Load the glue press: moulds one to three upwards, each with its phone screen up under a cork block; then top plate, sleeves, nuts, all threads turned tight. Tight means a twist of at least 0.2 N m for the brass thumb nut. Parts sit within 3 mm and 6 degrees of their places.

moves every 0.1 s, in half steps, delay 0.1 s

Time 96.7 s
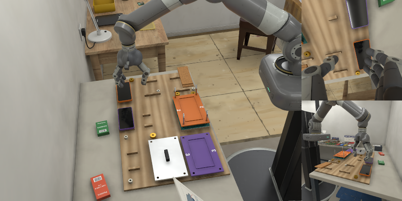C540 R461714541498600500401498511079t500447676i530550678m500550678r470550678e549599520

R462516520500478502500
R466518519500482500500
R471518518500484500500
R474516513500486502500
R480514509500490502500
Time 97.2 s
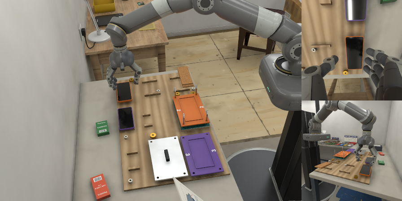C540 R451719546499600500400499492080t500447676i530550678m500550678r470550678e542612525

R485514508500492502500
R491514506500494500500
R495514503500496500500
R496512501
R500510500
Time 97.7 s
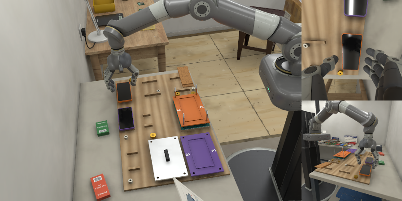C540 R448722548498600500401498485080t500447676i530550678m500550678r470550678e540619527

R500506500
R500504500
hold
hold
hold
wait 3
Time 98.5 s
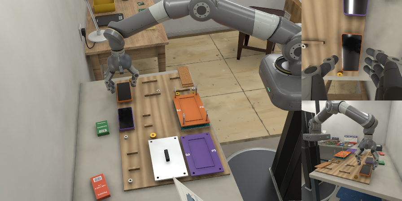C540 R448724548498600500401498485080t500447676i530550678m500550678r470550678e539619527

hold
R500510500
R502520500
R502526500
R500526500
R500522500
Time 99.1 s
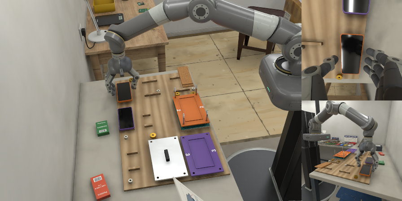C540 R448728547498600500401498486080t500447676i530550678m500550678r470550678e539621527

R500516500
R500510500
R500508500t500504500i500496500m500496500r500496500
R500508500t500505500i500495500m500495500r500495500
R500506500t500505500i500495500m500495500r500495500
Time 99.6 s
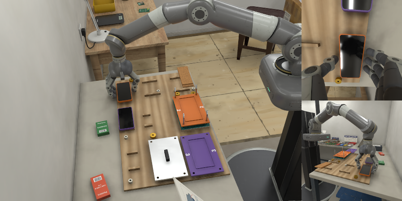C540 R448732547498600500401498485077t500449676i530549678m500549678r470549678e538623527

Rt500505500i500495500m500495500r500495500
Rt500505500i500495500m500495500r500495500
Rt500499500i500495500m500495500r500495500
Rt500502500i500499500m500499500r500499500
Rt500508499i500498500m500498499r500498499
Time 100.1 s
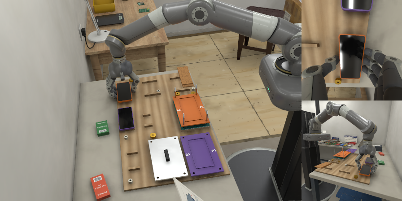C540 R448733547498600500401498485069t500451676i530543678m500543678r470543678e538624528

Rt500513498i500497499m500496499r500496499
Rt500514498i500495499m500495499r500495499
Ri500494499m500493499r500493499
Ri500493499
hold
R502498500
R505492497
R513486493
R524478488
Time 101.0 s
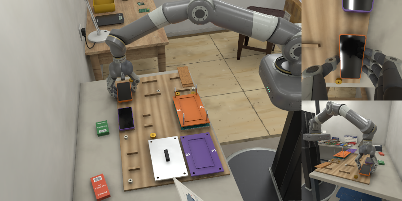C540 R449732547498600500401498485066t500454676i530543678m500543678r470543678e538623527

R535470483
R547464474
R560462466
R571460461
R578456458
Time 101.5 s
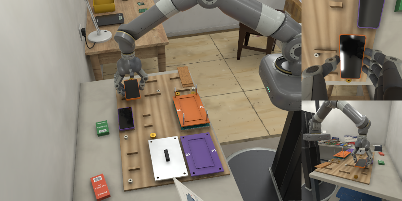C540 R461723540497600500401497485066t500454676i530543678m500543678r470543678e545606524

R581456455
R583458454
R583462454
R585462454
R585464454
